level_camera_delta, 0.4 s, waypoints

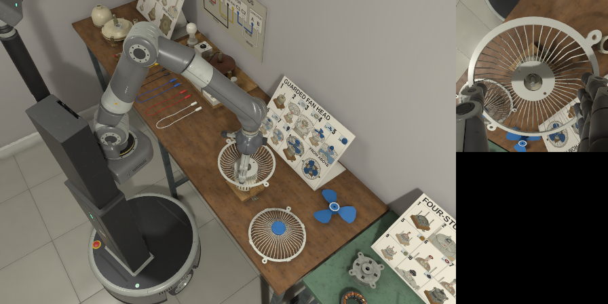R 73 1187 842, -2 100 1, 23 -1 97, 152, tips 0 -90 177, 30 90 178, 0 91 178, -30 91 178. Base. Camera 1388, 0 80 60, 100 0 0

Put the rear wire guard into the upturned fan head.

R500518501500500499500t500480489i500516492m500500500r500512494
